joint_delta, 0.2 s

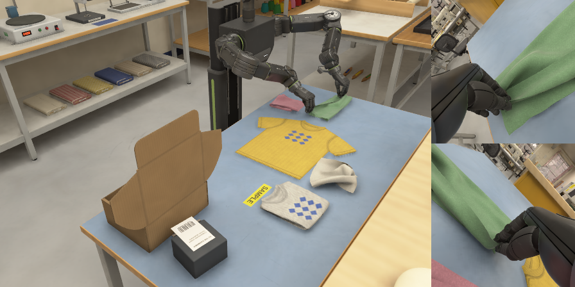R joints 99 40 -121 129 26 -71 106, 488 -105 23, 21 1 -98, 97 7 21, 0, tips 11 37 103, 21 39 104, 3 43 106, -11 38 102, -23 40 92. L joints 98 41 -115 113 48 -60 84, 533 124 19, 0 0 -100, -100 8 0, 0, tips 10 -36 105, 15 -46 106, 2 -40 106, -11 -38 102, -24 -40 92. Torso joints 615. Base. Camera 1201 -1581 882, -56 63 -55, 76 65 -4

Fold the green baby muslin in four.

R524498510475565532462500t504515493i496493496m501494497r500500500l500501500 L511500503498517498482501t505476491i502514495m502507496r500500500l500500500
